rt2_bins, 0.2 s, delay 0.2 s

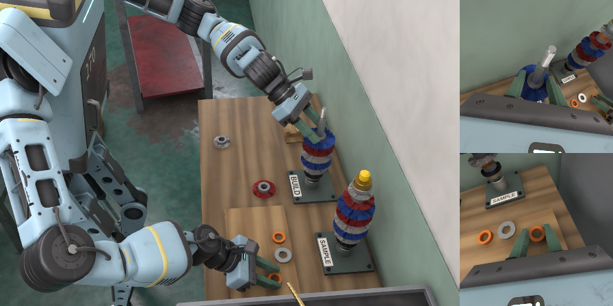R 502 -389 26, 79 -2 -62, -2 -100 0, 32. L 627 -91 205, 67 -40 -62, -50 -86 1, 43. Base. Camera 412 -938 971, -1 71 -70, 100 -1 -2

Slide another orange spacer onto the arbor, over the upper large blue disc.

0 128 128 134 128 128 128 255 124 130 130 128 128 128 156 128 128 128
